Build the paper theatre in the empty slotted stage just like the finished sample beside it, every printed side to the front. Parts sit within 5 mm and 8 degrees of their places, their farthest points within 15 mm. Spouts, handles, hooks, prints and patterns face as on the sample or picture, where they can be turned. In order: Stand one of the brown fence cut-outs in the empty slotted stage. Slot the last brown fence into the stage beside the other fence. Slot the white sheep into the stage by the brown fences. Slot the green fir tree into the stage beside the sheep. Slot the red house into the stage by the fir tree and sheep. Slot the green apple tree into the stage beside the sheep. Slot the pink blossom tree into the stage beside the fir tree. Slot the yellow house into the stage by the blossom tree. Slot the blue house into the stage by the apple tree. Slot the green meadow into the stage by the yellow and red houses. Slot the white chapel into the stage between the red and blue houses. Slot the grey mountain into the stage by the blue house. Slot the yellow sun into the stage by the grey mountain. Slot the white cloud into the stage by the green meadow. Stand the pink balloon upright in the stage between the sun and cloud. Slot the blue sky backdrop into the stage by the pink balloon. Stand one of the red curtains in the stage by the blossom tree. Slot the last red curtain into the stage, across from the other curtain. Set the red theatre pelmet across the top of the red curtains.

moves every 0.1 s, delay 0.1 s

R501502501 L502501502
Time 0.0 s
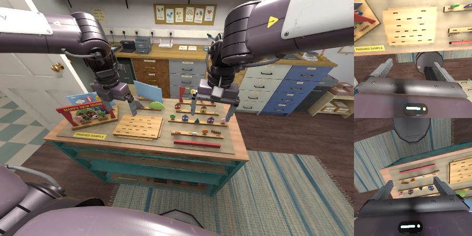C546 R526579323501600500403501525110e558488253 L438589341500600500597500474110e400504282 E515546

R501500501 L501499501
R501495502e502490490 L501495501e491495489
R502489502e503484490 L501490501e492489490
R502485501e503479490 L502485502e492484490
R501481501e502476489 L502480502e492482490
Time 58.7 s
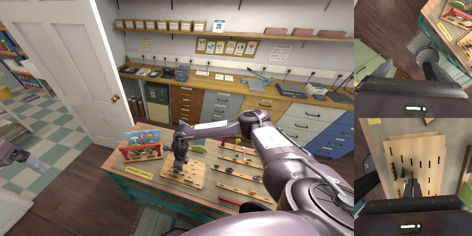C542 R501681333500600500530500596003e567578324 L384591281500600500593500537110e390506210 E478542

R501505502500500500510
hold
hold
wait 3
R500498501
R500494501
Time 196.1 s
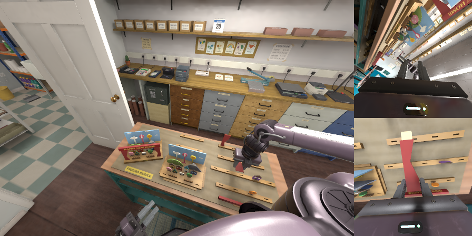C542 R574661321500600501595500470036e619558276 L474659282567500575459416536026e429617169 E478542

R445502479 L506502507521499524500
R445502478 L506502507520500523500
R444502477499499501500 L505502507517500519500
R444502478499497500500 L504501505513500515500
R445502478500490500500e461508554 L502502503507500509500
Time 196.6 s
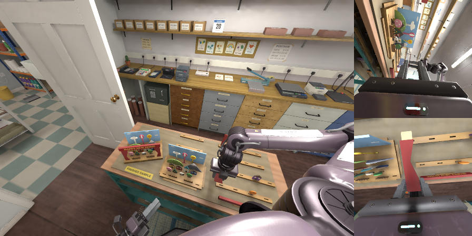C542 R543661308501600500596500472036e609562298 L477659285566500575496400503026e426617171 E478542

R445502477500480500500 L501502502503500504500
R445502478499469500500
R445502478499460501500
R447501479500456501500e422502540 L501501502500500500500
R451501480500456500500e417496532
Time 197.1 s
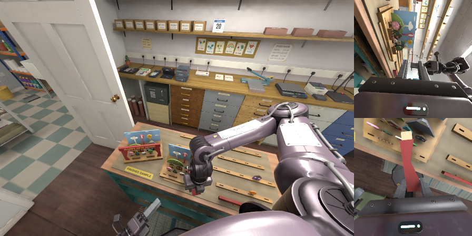C542 R512661294500600500594500534036e576567323 L477659285566500575500400500026e426617170 E478542

R461502484500461500500e432498519
R472502489499469501500e450499508
R485501495499481501500
R494501499500491500500
R498502500500496500500
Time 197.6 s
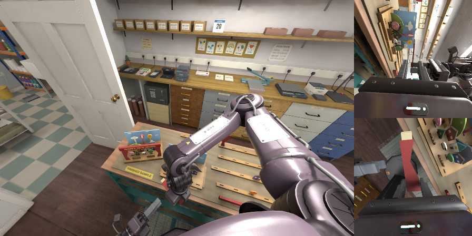C542 R498660288500600501566499575036e556565329 L478659285566500575500400500026e426618171 E478542

hold
L500502501
hold
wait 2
R501501502
R501500503
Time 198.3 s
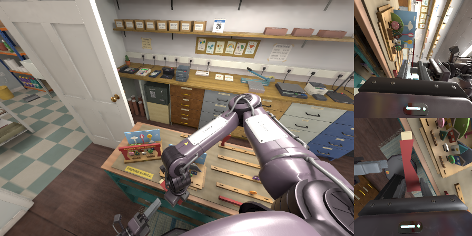C542 R498660288500600500565500576036e556566329 L478659285566500575500400500026e426617171 E478542

hold
hold
hold
L501501502
L502501504
L506501508
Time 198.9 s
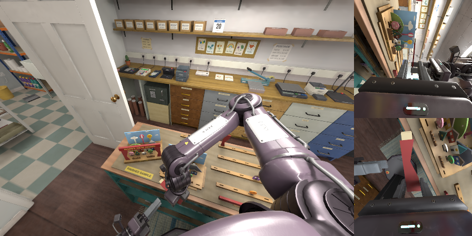C542 R498660288500600500566500576036e556565329 L478659285566500575500400500026e426618171 E478542

L509502511
L512502514499500499500
L514502517
L515501518
L515501517499499499500
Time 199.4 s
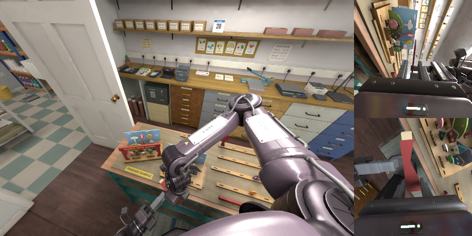C542 R498660288500600500566500576036e556565329 L485659292566500575499400501026e430622176 E478542

L512501515
L510501512
L506501508
L503502504
hold
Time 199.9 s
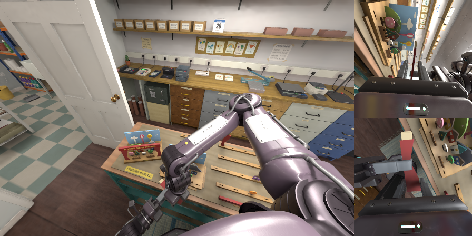C542 R498660288500600500565500576036e556565329 L489658297565499576498400501026e434625180 E478542

hold
L500502502500500500475
hold
hold
hold
hold
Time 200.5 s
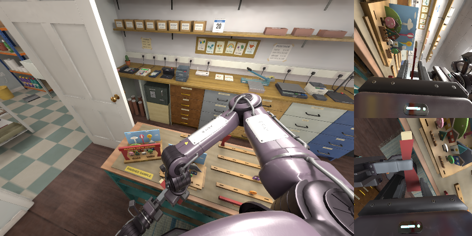C542 R498660288500600500565500576036e556565329 L489659298565499576498400501019e434625180 E478542

hold
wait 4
R501502502500500500514
hold
hold
hold
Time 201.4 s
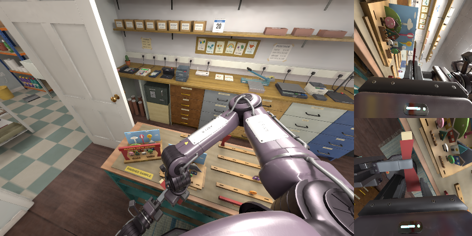C542 R498660288500600500565500576036e556565329 L489659298565499576498400501003e434625180 E478542

hold
hold
R500501501
R500499501e488494502
R501494502500500500470e488489502
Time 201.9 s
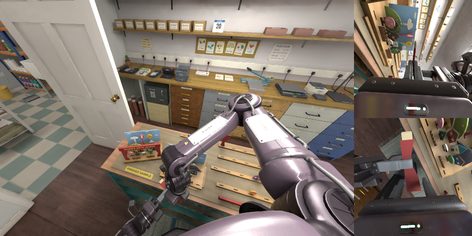C542 R498660288500600500566500576050e555565329 L489659298565499576498400501003e434625180 E478542

R501487502e489483503
R500479502e488474502 Le497497495
R500473502500501500500e488472501 L501501501499500499500
R500471502500505500500e491469500 L501501501496500496500
R499470504500511500500e491465498 L501502502493500492500
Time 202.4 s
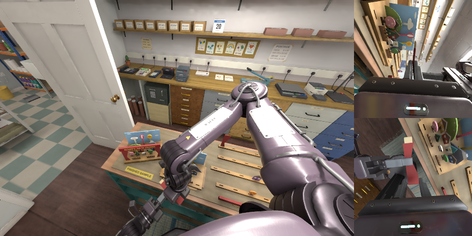C542 R498647288500600501568499573020e555552329 L489659297565499576495400504003e434625180 E478542

R497475505499519500500e492469497 L500502502487500486500
R494481507499529500500e488472496 L500501501481500479500
R493489509500536500500e487482498 L501502501477500474500
R492496510500539500500e487495500 L501502502475500472500
R492499510499540500500e486492499 L500502502474500471500
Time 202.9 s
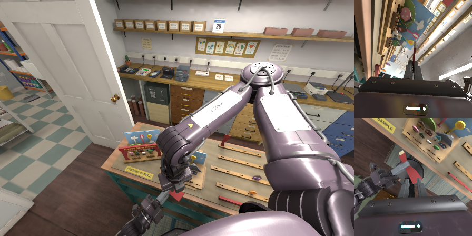C542 R494637291500600501597500525020e554541328 L489659298565500576456418538003e440625180 E478542

R492501510499541500500e484489498 L501502502473500470500
R492502509500540501500e486495499 L501502501474500470500
R492502508500540501500 L501502501474500471500
R493501508500536500500 L501502501476500474500
R495501508500530500500e487499500 L501502501480500478500
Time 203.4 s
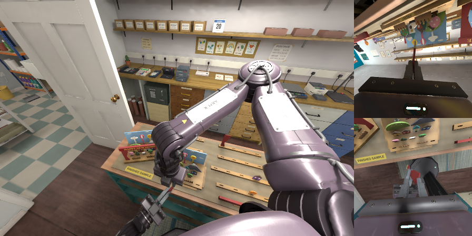C542 R489637295500600500588500452020e552541328 L489659298566501575426479565003e448625180 E478542

R496502506500521500500e487493499 L500502502486500484500
R498502504500512500500e487489498 L500502502493500491500
R500502503500505500500e489491498 L501501501497500497500
R500501502
L501501502500500500500
